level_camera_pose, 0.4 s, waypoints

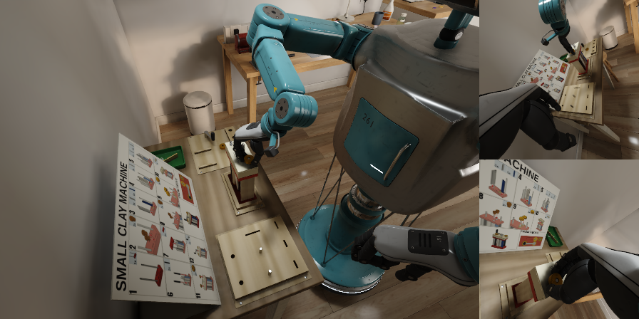R 11 474 454, 0 100 1, -79 -1 61, 20, tips 16 28 124, 24 62 125, 6 64 125. L 222 415 144, 0 100 0, 90 0 -44, 35, tips 15 -12 125, 15 -81 126, 7 -43 74. Base. Camera 667, -2 72 69, 100 3 0
R503619364500600501421499561020t500500500i500500500m500500500 L555604286500600500590500456035t500500500i500500500m500500500 B500500500

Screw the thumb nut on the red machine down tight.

R503618364499600501449499586022t500499500i500502500m500501500 L555604286500600500590500456036
